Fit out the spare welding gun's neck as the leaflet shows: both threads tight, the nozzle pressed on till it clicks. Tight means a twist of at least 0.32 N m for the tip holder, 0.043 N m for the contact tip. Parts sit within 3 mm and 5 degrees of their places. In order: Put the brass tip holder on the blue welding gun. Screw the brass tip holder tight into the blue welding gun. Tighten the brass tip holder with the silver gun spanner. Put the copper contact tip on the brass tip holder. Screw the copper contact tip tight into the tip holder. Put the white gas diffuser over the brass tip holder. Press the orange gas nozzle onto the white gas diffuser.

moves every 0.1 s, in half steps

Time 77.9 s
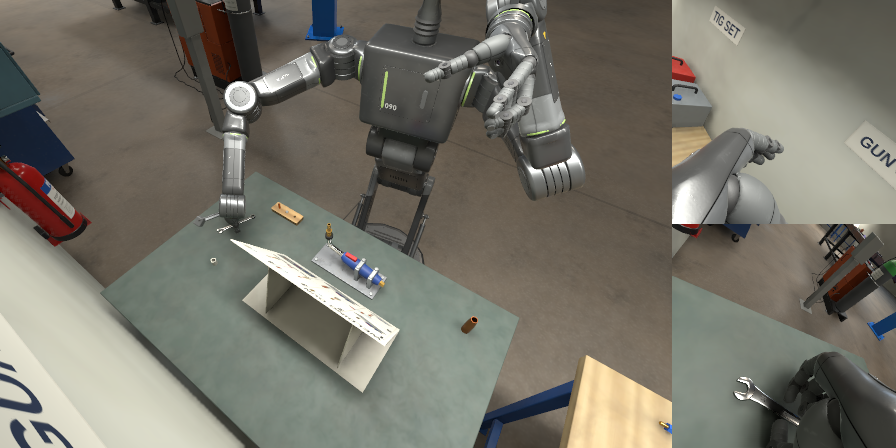C552 R413721421504600500451502587011t518527607i518564607m506543568r490541561l479540555e433628462 L541555348417531454452504588096t515512623i521394624m504394625r487393622l472396602e606606367

Rt499495499m500500506r500500504l500500503
Rm500500504r500500503l500500502
Rt500501499m500500503r500499504l500499503
Rt500506499i500498499m499500500r500499501l501499501
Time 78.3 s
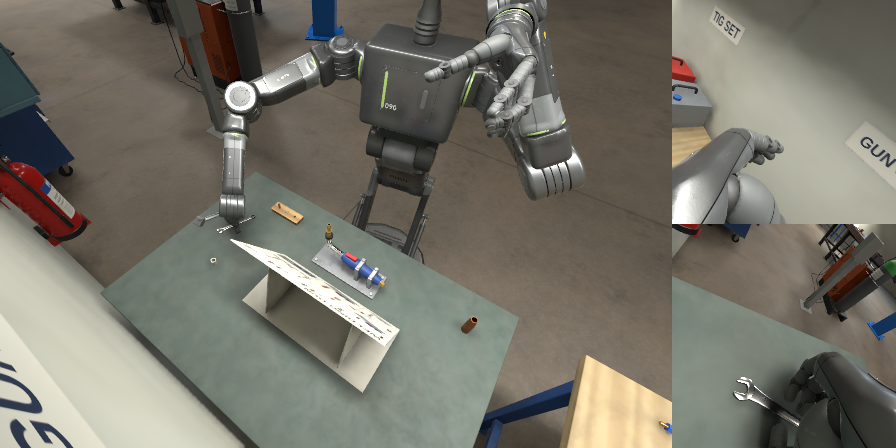C552 R413721421504600500451502587014t517525606i518565607m506543573r490540565l478539559e433628462 L541555348417531454452504588096t515512623i521394624m504394625r487393622l472396602e606606367

Ri500497499m500500497r500500497l501500498
Rr500500497
Rt500502500i500498500m500500497r500500497l501500497
R503494500t500499501i499503502m500500502r500500502l500500502
R503490500i499505502m500499503l500500502
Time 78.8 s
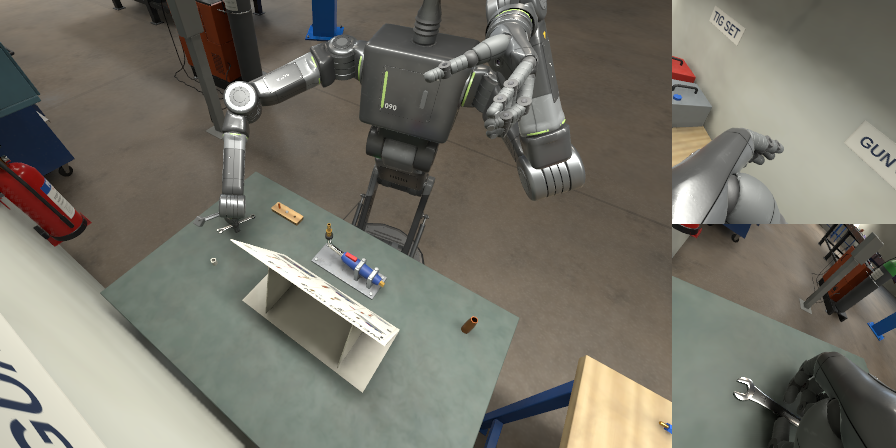C552 R413721421504600500450502587008t517530606i518563607m506543570r490540562l479539556e433628462 L541555348417531454452504588096t515512623i521394624m504394625r487393622l472396602e606606367

R504482502m500499503
R504472502i500501500m500500502r500500502l500500502e494480502
R508464504501494502500t500501500i500498499
R512458506501480502500t501504499i501495498m500501499r500500499l500500499
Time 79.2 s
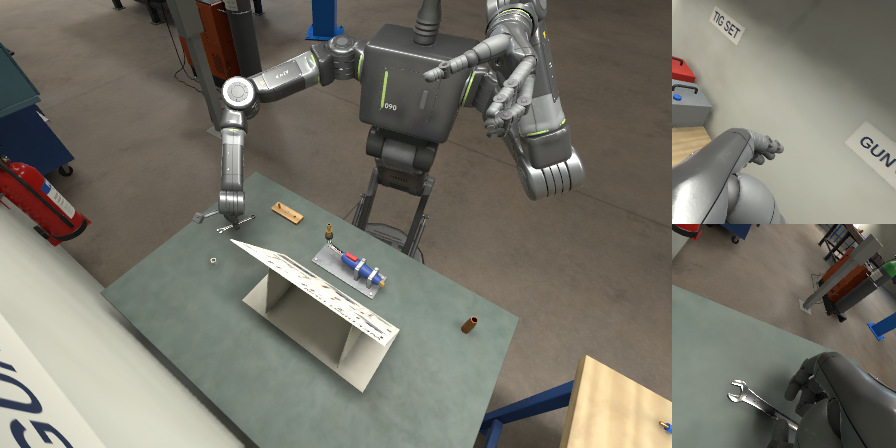C552 R413717421504600500449502586010t517529606i517566608m506543573r490540565l479539559e432625463 L541555348417531454452504588096t515512623i521394624m504394625r487393622l472396602e606606367

R519458508500464500500t500501500i500499500m500501501r500500501l500500501
R523460510500448500500t500502499i500498499m500501500r500500499l500500499
R527468512500438500500t500499501i500500501m500500501r500500501l500500501
R530472513500432503500t500499500i500498500e485470539
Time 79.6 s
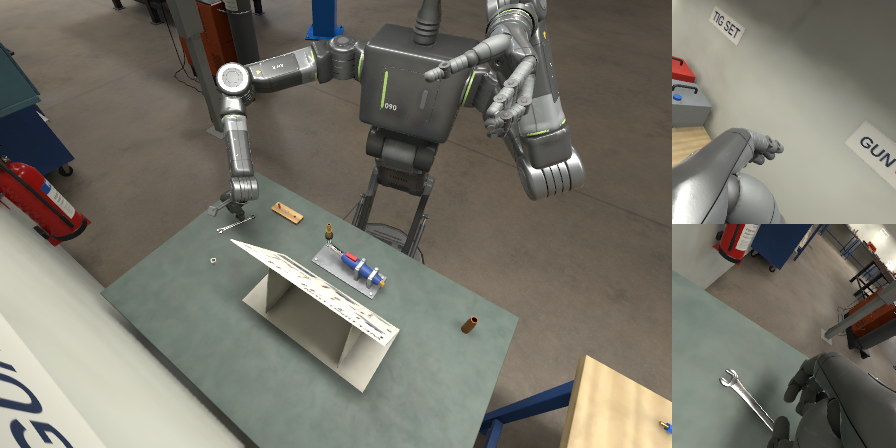C552 R417709423503600502424502565007t518531606i518564607m506544573r490540565l479539559e428619471 L541555348417531454452504588096t515512623i521394624m504394625r487393622l472396602e606606367

R531476514498430501500i500501501m500500501
R533478513498430501500i500500501
R534482515500432500500e488496557
R535482513500430500500t500500501e488498567
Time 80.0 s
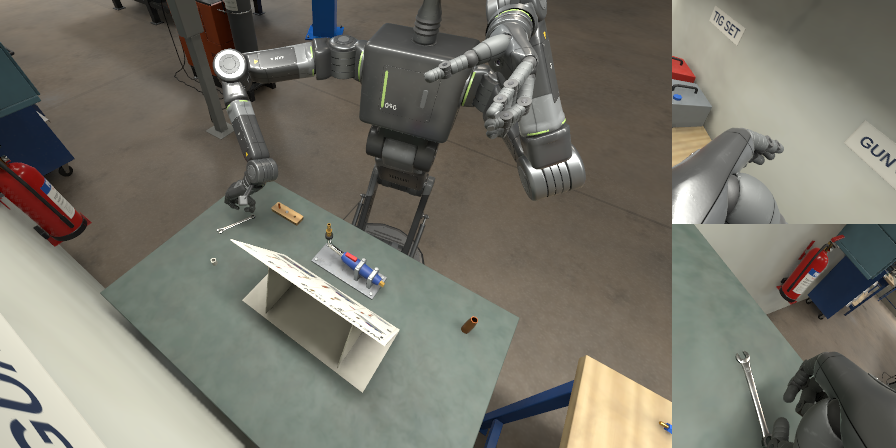C552 R423706425502600502402501522008t517530606i518564608m506544574r490540566l479539559e425615481 L541555348417531454452504588096t515512623i521394624m504394625r487393622l472396602e606606367

R534482515498432501500i500500499e491494564
R534482515498430501500e495500572
R535486516498432501500e499506574
R535490516500432500500
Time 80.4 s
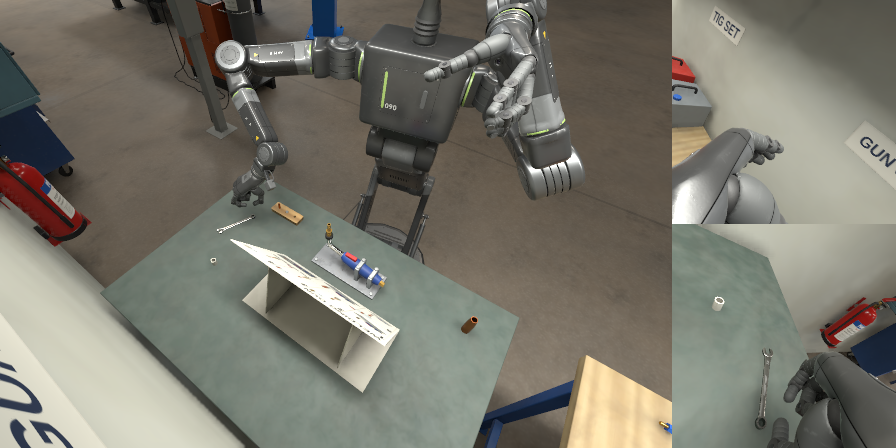C552 R429703428500600503403501474008t517530607i518564608m506544574r490540566l479539559e424615495 L541555348417531454452504588096t515512623i521394624m504394625r487393622l472396602e606606367

R537490515497432500500
R538492516499430498500
R538494516499430498500
R535496516497430500500
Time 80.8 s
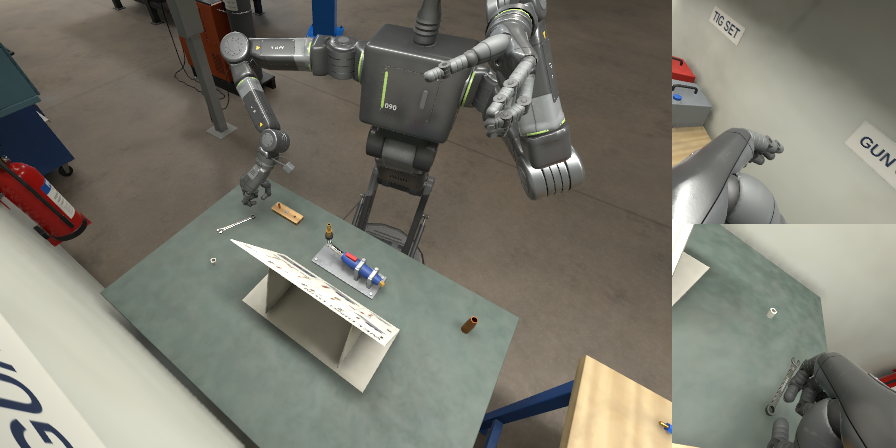C552 R436702431500600502427501432008t517530607i518564608m506544574r490540566l479539559e425614510 L541555348417531454452504588096t515512623i521394624m504394625r487393622l472396602e606606367

R535498516497430500500
R536500518499430498500
R537504515499432498500
R534510515499432498500
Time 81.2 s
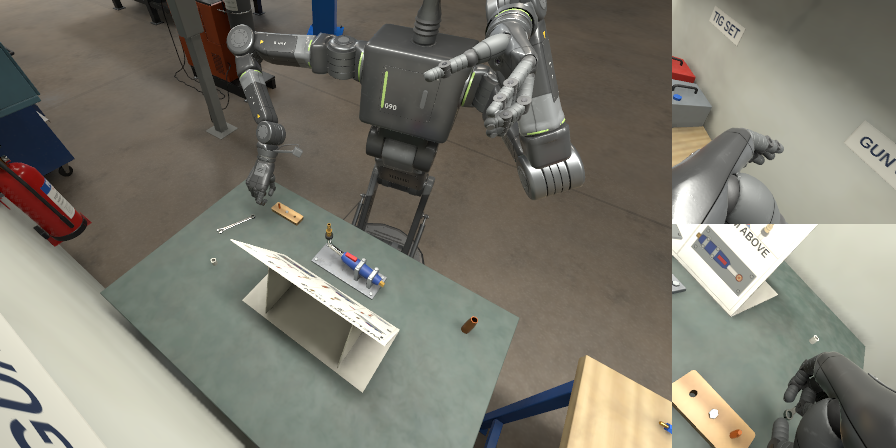C552 R443702434499600501467500406008t517530607i518564608m506544574r490540566l479539559e428614521 L541555348417531454452504588096t515512623i521394624m504394625r487393622l472396602e606606367

R532516516500436500500
R528520514500444500500
R524520509500460500500
R516516505499478498500
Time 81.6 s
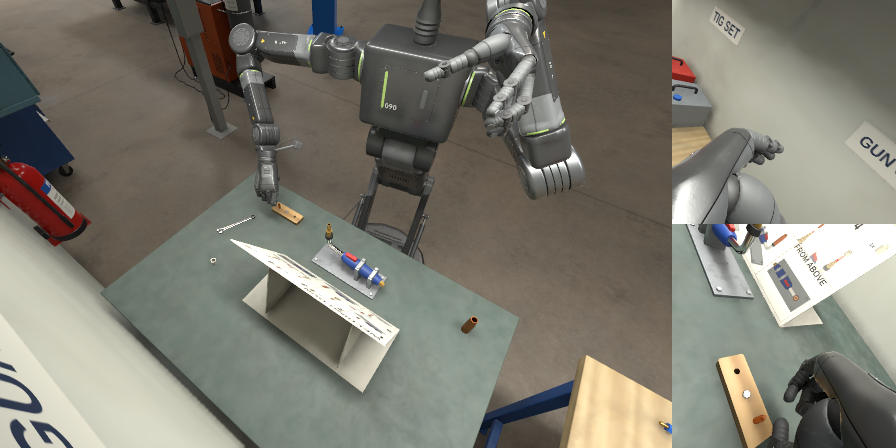C552 R449706437500600500505500400008t517530607i518564608m506544574r490540566l479539559e428614523 L541555348417531454452504588096t515512623i521394624m504394625r487393622l472396602e606606367

R511510504500490500500
hold
hold
hold
hold
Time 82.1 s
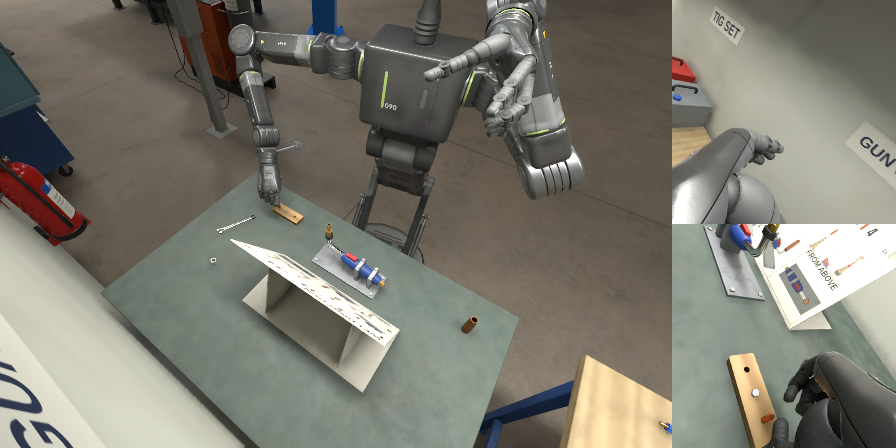C552 R450707437500600500509500400008t517530607i518564608m506544574r490540566l479539559e428614522 L541555348417531454452504588096t515512623i521394624m504394625r487393622l472396602e606606367

hold
R503498498
hold
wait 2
R503508500
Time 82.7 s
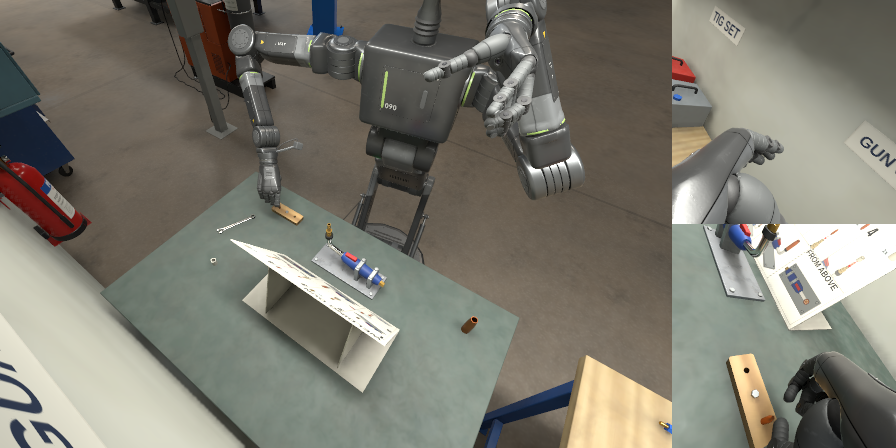C552 R450707437500600500509500400008t517530607i518564608m506544574r490540566l479539559e428614522 L541555348417531454452504588096t515512623i521394624m504394625r487393622l472396602e606606367

R501518502499500498500
R501528502
R501532502500498500500
R503528500
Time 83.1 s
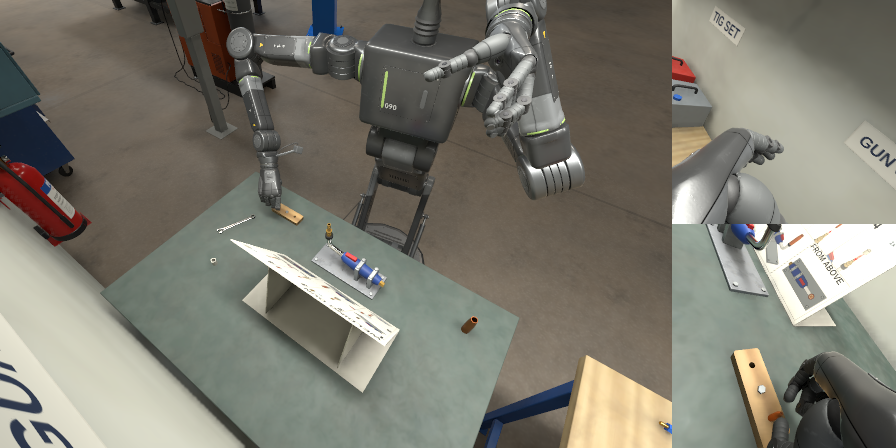C552 R450713437500600500510500400008t517530607i518564608m506544574r490540566l479539559e427615519 L541555348417531454452504588096t515512623i521394624m504394625r487393622l472396602e606606367

R503520500
hold
hold
hold
Rt500503499i500498500
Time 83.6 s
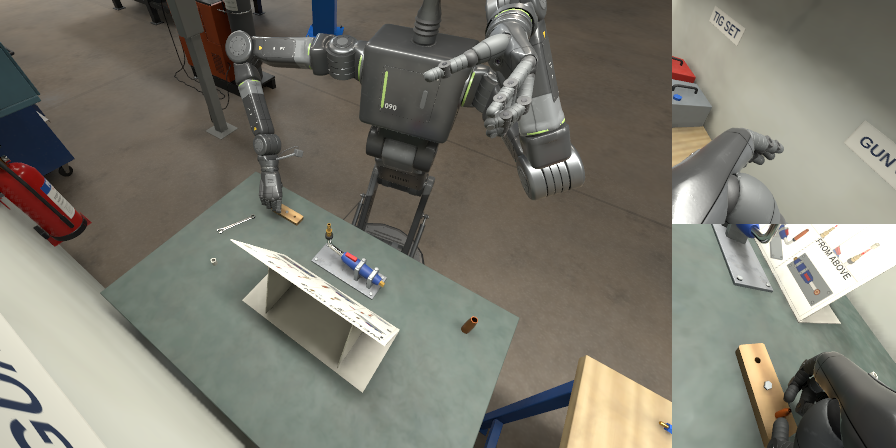C552 R450715437500600500510500401008t517530607i518564608m506544574r490540566l479539559e427616517 L541555348417531454452504588096t515512623i521394624m504394625r487393622l472396602e606606367

R502498499t500505500i500495501
Ri500495500
Ri501495500
Ri501494500
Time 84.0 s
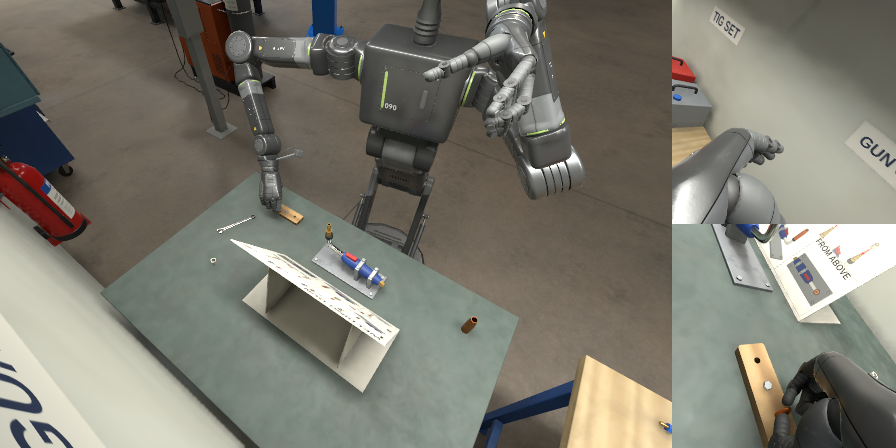C552 R450715437500600500510500401001t518535607i518559608m506544574r490540566l479539559e427616517 L541555348417531454452504588096t515512623i521394624m504394625r487393622l472396602e606606367

Rt500501500
Rt500502500i500495500
Rt500500499i500499499
Rt501502497i501497497m500500497r500500498l500500498
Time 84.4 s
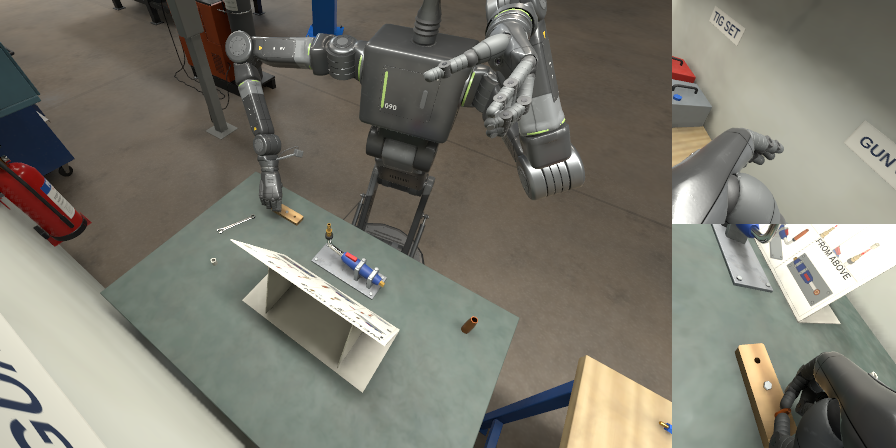C552 R450715437500600500510500401000t517535607i519555609m506544574r490540566l479539559e427616517 L541555348417531454452504588096t515512623i521394624m504394625r487393622l472396602e606606367

Rr500500497l501500497
Rt500504498i500496498m500500497
R503492500i500496499m500500497r500500497l501501497
R503484500m500500497r500500497
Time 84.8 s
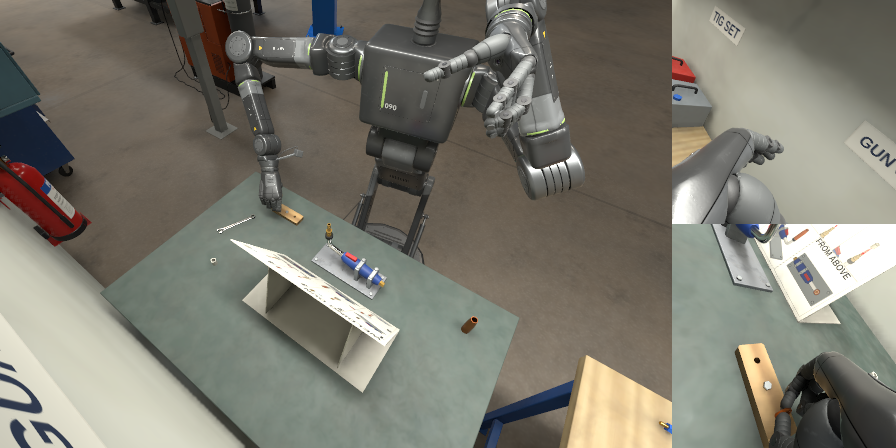C552 R450715437500600500510500401000t518535606i519554608m506544570r491540562l479539556e427616517 L541555348417531454452504588096t515512623i521394624m504394625r487393622l472396602e606606367

R501474502m500500497l500500498
R501470502m500500497r500500497l500500498
R503478500
Rm500500497r499501498
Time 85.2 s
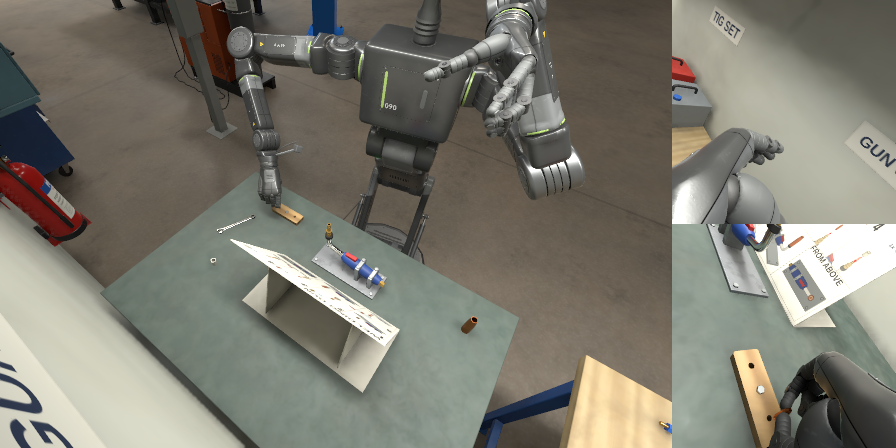C552 R450711437500600500510500401000t517535606i519554608m507544567r491540559l479540553e428615520 L541555348417531454452504588096t515512623i521394624m504394625r487393622l472396602e606606367

Rm500501498l500501499
hold
hold
R505484496500494500500r500502499
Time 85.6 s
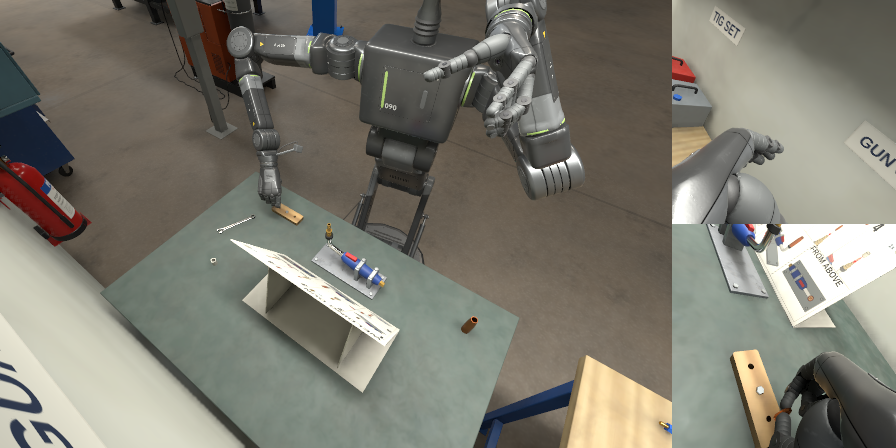C552 R450710437500600500510500401000t517535606i519554608m507545565r490541558l478541553e428615520 L541555348417531454452504588096t515512623i521394624m504394625r487393622l472396602e606606367

R510472493500484500500
R512460489500472500500
R515454486500464500500
R517448482497456500500
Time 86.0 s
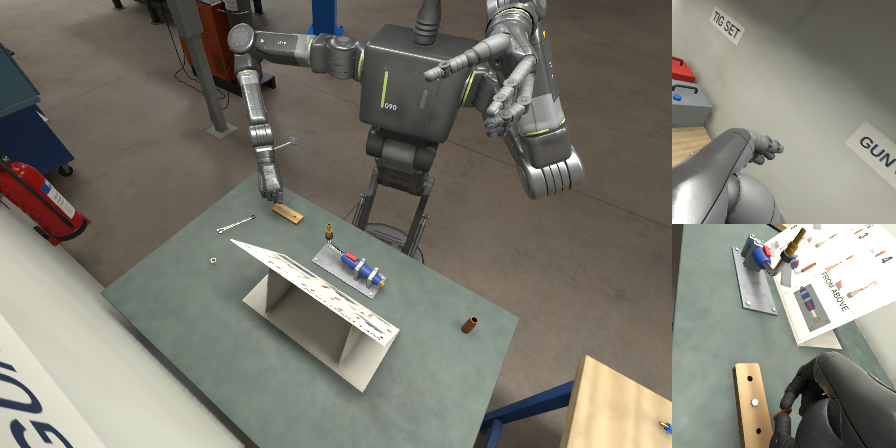C552 R452703435500600500530500405000t517535606i519554608m507545565r490543557l478541552e428614521 L541555348417531454452504588096t515512623i521394624m504394625r487393622l472396602e606606367

R521448479497446500500
R525448476499440498500
R531448471499434498500
R533446467498430497500e488498444
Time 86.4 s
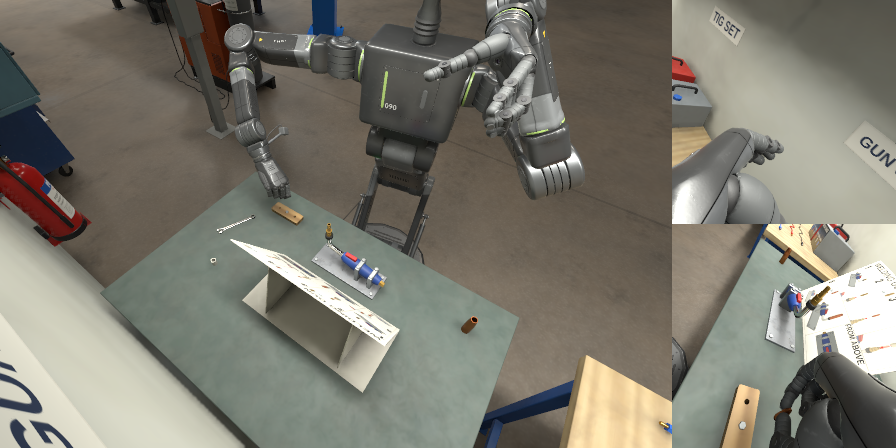C552 R457692430501600499567498426000t517535606i519554608m507545565r490543557l478541552e427612517 L541555348417531454452504588096t515512623i521394624m504394625r487393622l472396602e606606367

R536448465498428497500
R536452465500428497500
R536452462499428498500
R538454461499428498500
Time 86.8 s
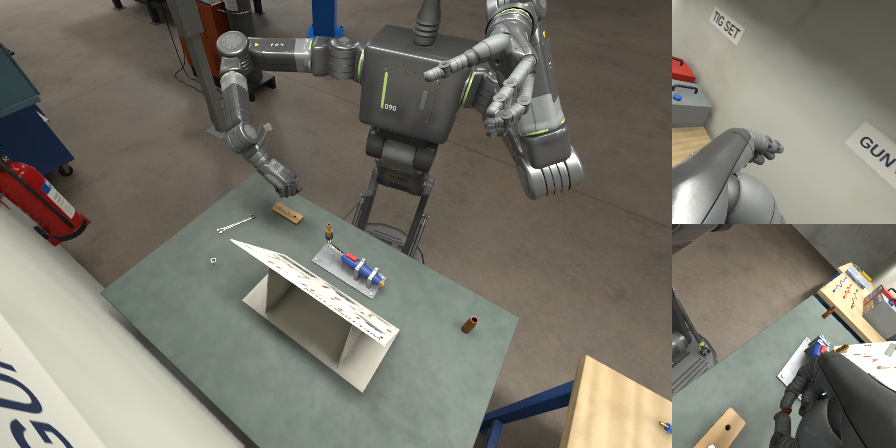C552 R464683422504600499594496467000t517535606i519554608m507545565r490543557l478541552e424611501 L541555348417531454452504588096t515512623i521394624m504394625r487393622l472396602e606606367

R540458460500430497500
R541460458500430497500
R541464458500430497500
R543464457502430499500e524484383
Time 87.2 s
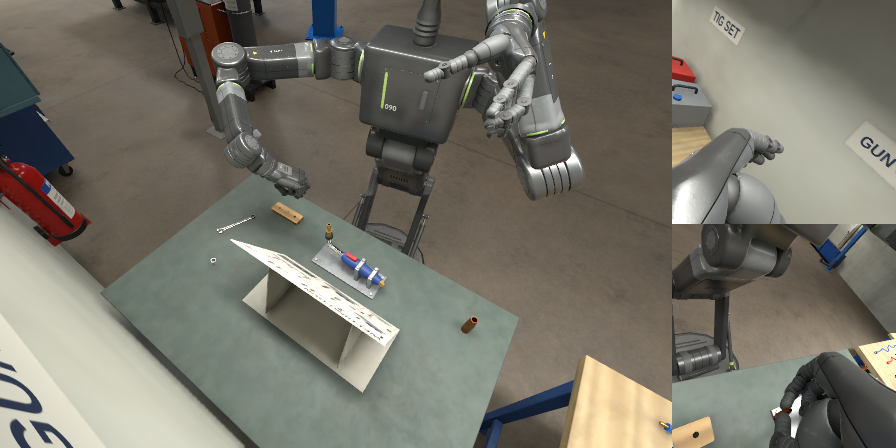C552 R472675414506600501599493516000t517535606i519554608m507545565r490543557l478541552e425610480 L541555348417531453452504588096t515512623i521394624m504394625r487393622l472396602e606606367

R546468458502428499500
R544468456502428499500
R546474455502430499500
R546476455502430499500e562490390
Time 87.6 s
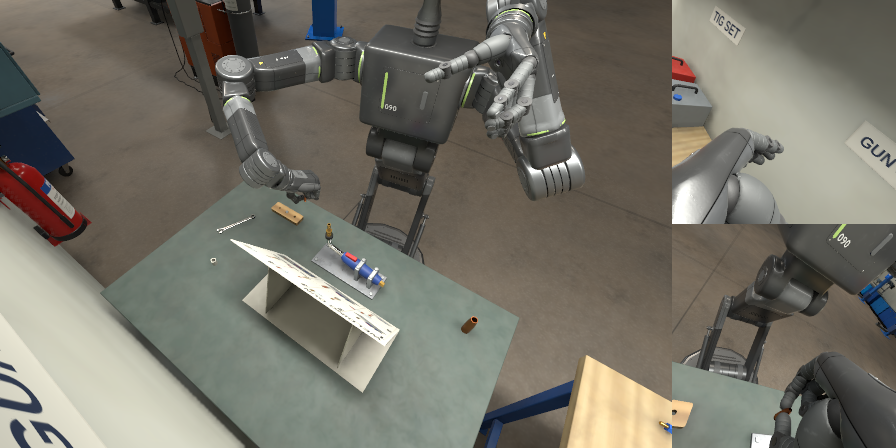C552 R480670405506600505579492561000t517535606i519554608m507545565r490543557l478541552e433608456 L541555348417531453452504588096t515512623i521394624m504394625r487393622l472396602e606606367

R548482454502430499500t501503499i501496497e575484390
R548486454503430500500e584482396
R549494452503432500500
R548500454501436502500
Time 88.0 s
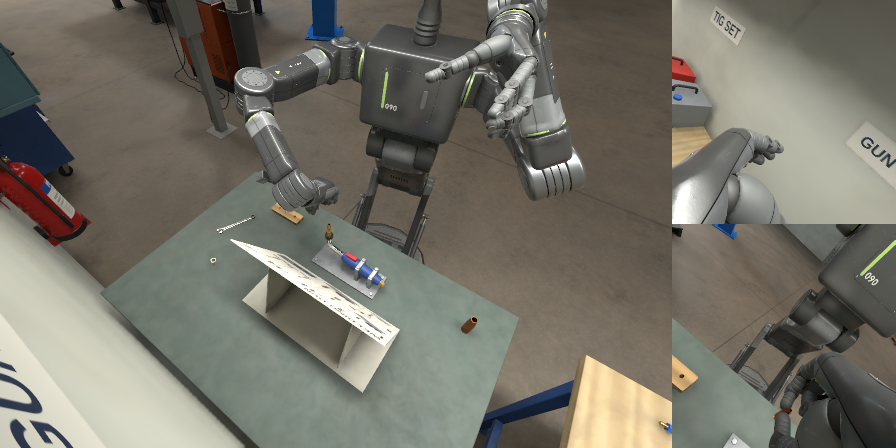C552 R490668395504599510541490591000t518535606i519554608m507545565r490543557l478541552e449606436 L542556348417531453452504588096t515512623i521394624m504394625r487393622l472396602e606606367

R544510459500450500500
R537518466500464500500
R523520477500480500500
R513514487
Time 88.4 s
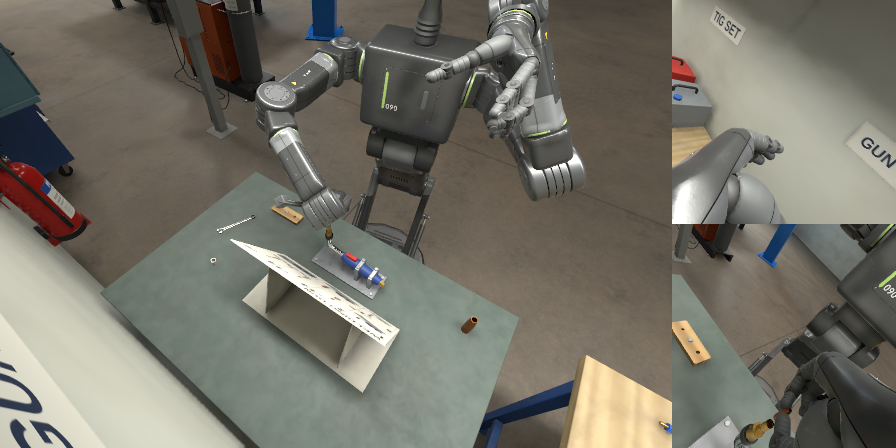C552 R496671388501599511519489598000t518535606i519554608m507545565r490543557l478541552e463609425 L542555348417531454452504588096t515512623i521394624m504394625r487393622l472396602e606606367

R503506498
hold
hold
hold
hold
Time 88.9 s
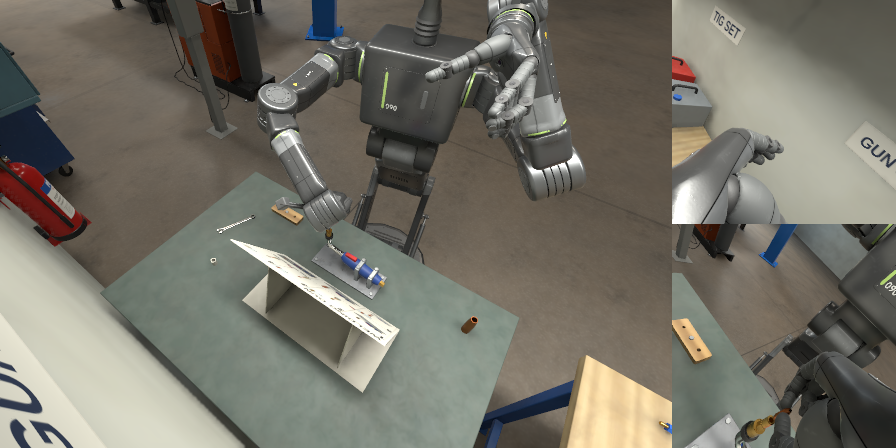C552 R497672388501599511519489598000t518535606i519554608m507545565r490543557l478541552e464610425 L542555348417531454452504588096t515512623i521394624m504394625r487393622l472396602e606606367

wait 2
R498498504
hold
R498498504
hold
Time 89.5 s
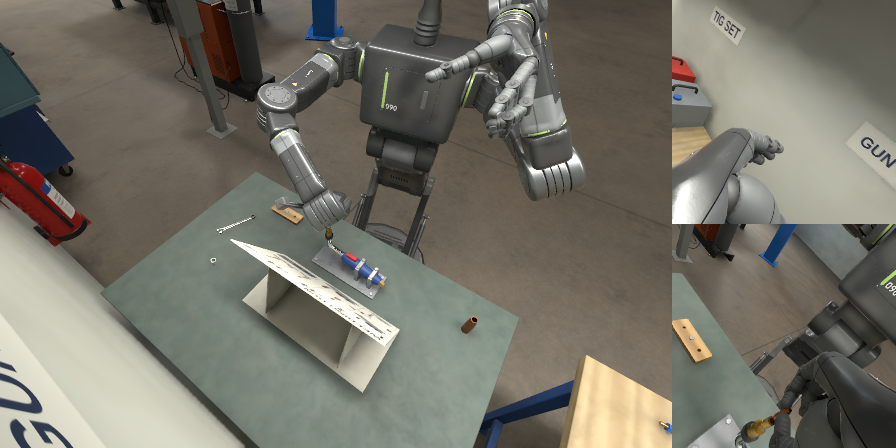C552 R496672388501599510519489598000t518535606i519554608m507545565r490543557l478541552e464610425 L542555348417531454452504588096t515512623i521394624m504394625r487393622l472396602e606606367

hold
hold
R500504503497500500500e500494500
R500508503
R500508503497500500500
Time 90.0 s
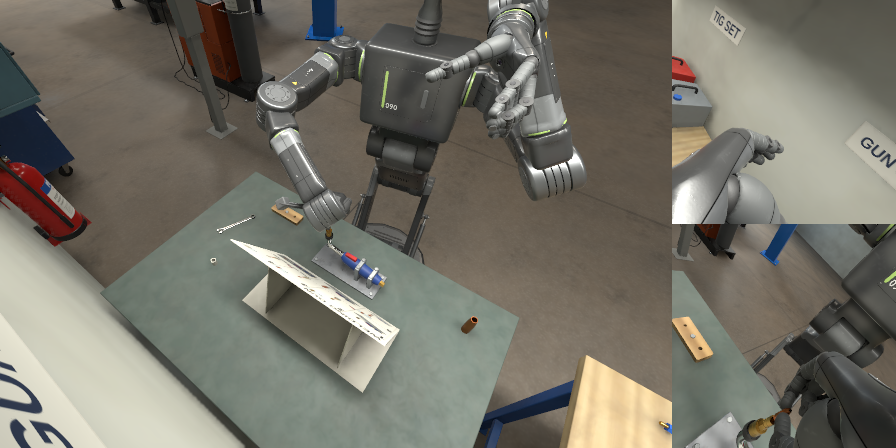C552 R496673388501600509519491598000t518535606i519554608m507545565r490543557l478541552e464609425 L542555348417531454452504588096t515512623i521394624m504394625r487393622l472396602e606606367

R501508502499500498500
R501506502
R500504503
R500504503
hold
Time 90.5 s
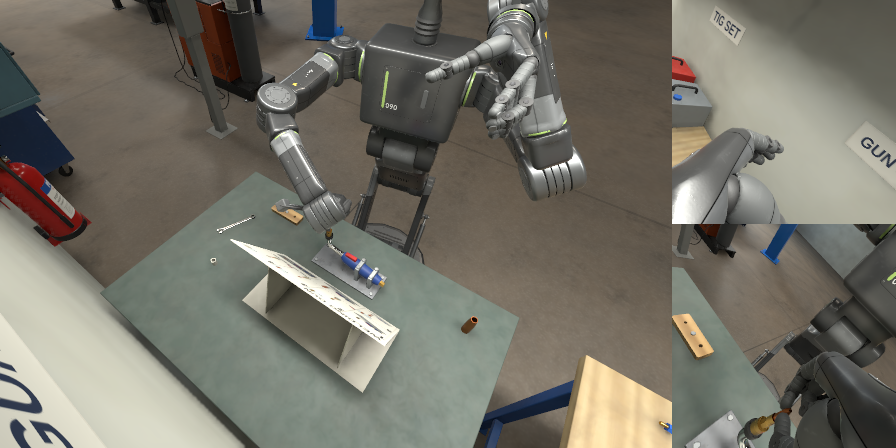C552 R497674388502600509519491598000t518535606i519554607m507545565r490543557l478541552e464610425 L542555348417531454452504588096t515512623i521394624m504394625r487393622l472396602e606606367

hold
hold
R500500503490500503500t501506498i501494497
R501500502481508505500t501507498i501493497m500500499l500501499
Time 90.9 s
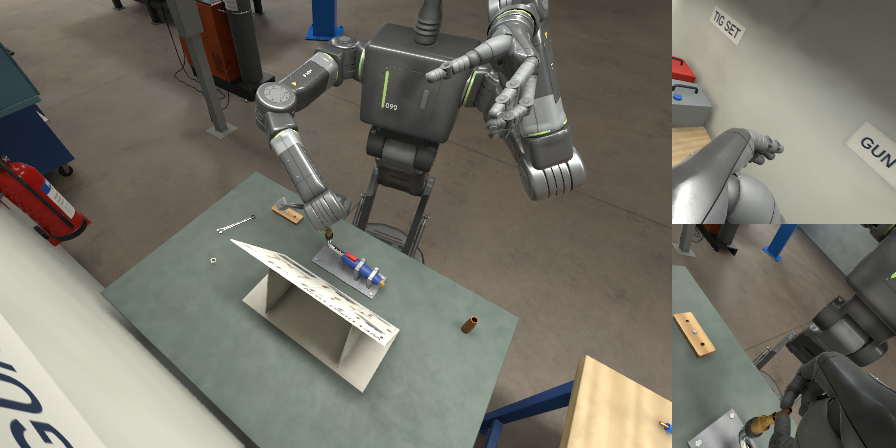C552 R497674388501600505520495598000t518535606i519554607m507545565r490543557l478541552e463610425 L542555348417531454452504588096t515512623i521394624m504394625r487393622l472396602e606606367

R500500500484546505500r500500499
R500500500493588500500t501507497m500500499e445502540
R499500498499614498500i502492496m500500499
R498500497500620497500e425498567
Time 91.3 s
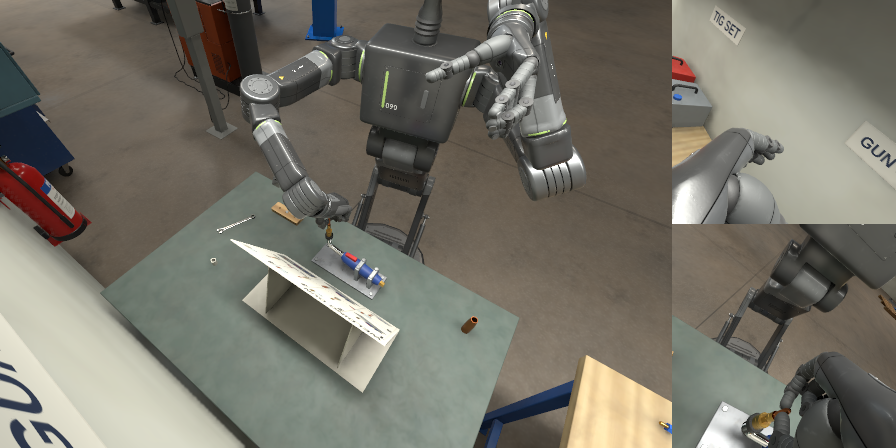C552 R497674387500600500571500570000t518536606i520554608m507545563r490543556l478542551e453609433 L542555348417531454452504588096t515512623i521394624m504394625r487393622l472396602e606606367

R496500498499622498500
R494500499500624500500e426486584
R494500499500622500500
R494500499499618498500e450464576
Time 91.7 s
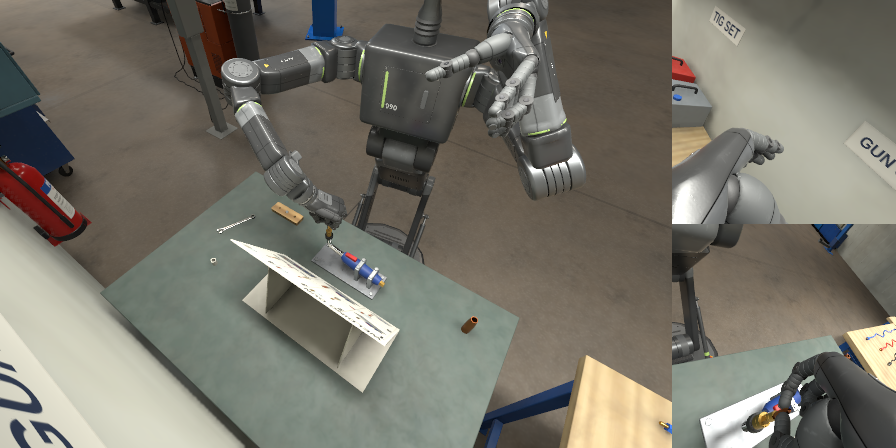C552 R496674386499600500600501494000t518536606i521554608m507545563r490543556l478542551e439607448 L542555348417531454452504588096t515512623i521394624m504394625r487393622l472396602e606606368

R496500501498606497500
R496500501499592498500
R496500501499580498500e501428522
R497500502499562498500
